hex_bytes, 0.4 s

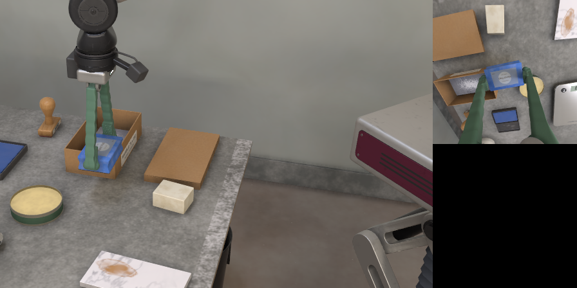R -171 594 943, 0 100 0, -17 0 -99, 81. Camera 689, 3 52 85, 100 -5 0

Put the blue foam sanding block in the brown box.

6E13767DB8027F581A2BC
